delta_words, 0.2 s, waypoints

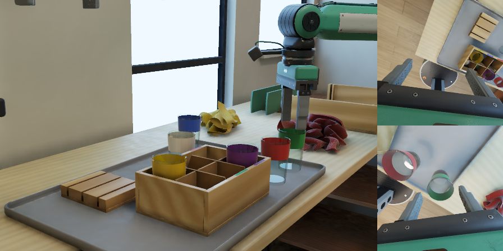R 230 210 938, 0 100 0, -16 0 99, 74. L -151 -24 542, 0 100 0, 38 0 92, 110. Base. Camera 331, 0 23 97, 100 -1 0

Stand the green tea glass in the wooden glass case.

R right 1 down 16 away 1 tipaway 0 L right 0 tipaway 0 B500500500
